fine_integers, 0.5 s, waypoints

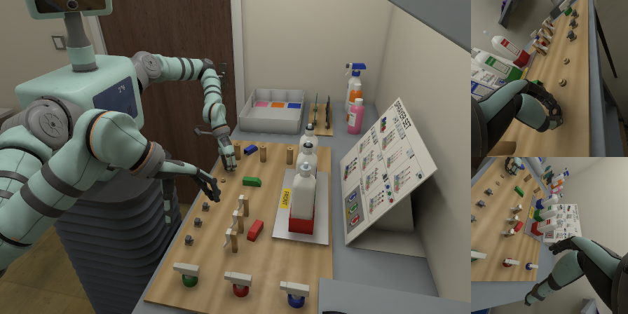R 430 -321 271, 28 -20 -94, 57 82 -1, 81, tips 13 -10 103, 20 89 104, 6 90 105. L 345 176 28, 0 0 -100, -71 71 0, 21, tips 13 -21 104, 20 -54 105, 6 -55 105. Base. Camera 635 -724 647, -24 82 -52, 97 24 -5
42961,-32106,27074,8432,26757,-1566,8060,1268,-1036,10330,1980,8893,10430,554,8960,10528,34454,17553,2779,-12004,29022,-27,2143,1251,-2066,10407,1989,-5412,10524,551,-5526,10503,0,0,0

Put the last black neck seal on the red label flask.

42945,-32115,27081,8435,26759,-1554,8060,1258,-1031,10331,1984,8898,10428,558,8962,10529,38901,13971,8771,-13296,28456,-10,643,1276,-2335,10349,1966,-5251,10470,549,-5399,10485,-1,3,0
